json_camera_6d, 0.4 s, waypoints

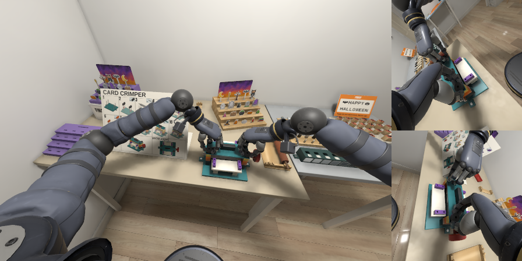R 202 88 511, 1 75 66, -80 -40 46, 17, tips 14 31 124, 24 62 125, 6 63 124, -11 43 56, -22 42 51. L 54 74 527, 0 74 67, -98 -14 16, 18, tips 17 -30 124, 24 -62 125, 6 -63 125, -10 -43 56, -22 -42 51. Base. Camera 522, 0 -74 -67
{"right": {"position": [0.202, 0.088, 0.511], "rotation": [-0.604, 0.532, -0.593, -0.797, -0.395, 0.457], "gripper": 0.017, "thumb": [0.014, 0.031, 0.124], "index": [0.024, 0.062, 0.125], "middle": [0.006, 0.063, 0.124], "ring": [-0.011, 0.043, 0.056], "little": [-0.022, 0.042, 0.051]}, "left": {"position": [0.054, 0.074, 0.527], "rotation": [-0.212, 0.653, -0.727, -0.977, -0.144, 0.155], "gripper": 0.018, "thumb": [0.017, -0.030, 0.124], "index": [0.024, -0.062, 0.125], "middle": [0.006, -0.063, 0.125], "ring": [-0.010, -0.043, 0.056], "little": [-0.022, -0.042, 0.051]}, "base": [0.000, 0.000, 0.000]}

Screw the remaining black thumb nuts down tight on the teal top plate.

{"right": {"position": [0.200, 0.088, 0.511], "rotation": [-0.989, 0.104, -0.109, -0.151, -0.656, 0.739], "gripper": 0.017, "thumb": [0.014, 0.030, 0.124], "index": [0.024, 0.064, 0.124], "middle": [0.007, 0.064, 0.125], "ring": [-0.011, 0.044, 0.055], "little": [-0.022, 0.041, 0.052]}, "left": {"position": [0.056, 0.073, 0.528], "rotation": [-0.842, 0.361, -0.400, -0.539, -0.566, 0.623], "gripper": 0.019, "thumb": [0.017, -0.028, 0.124], "index": [0.024, -0.063, 0.125], "middle": [0.006, -0.064, 0.125], "ring": [-0.011, -0.044, 0.055], "little": [-0.022, -0.042, 0.051]}, "base": [0.000, 0.000, 0.000]}
